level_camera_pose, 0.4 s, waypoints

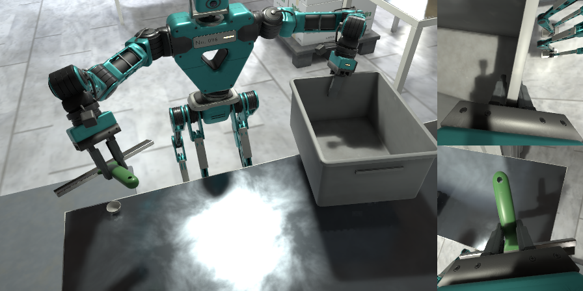R -265 568 561, 33 86 -38, -75 0 -66, 28. L 330 692 1001, -24 94 -23, -7 22 97, 20. Camera 1671, -4 67 74, 100 6 0
R434642390533586462425500434028 L583673500476594477493522597020

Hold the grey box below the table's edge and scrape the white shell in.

R434642391533586462425500434000 L555672508467593483533528590001
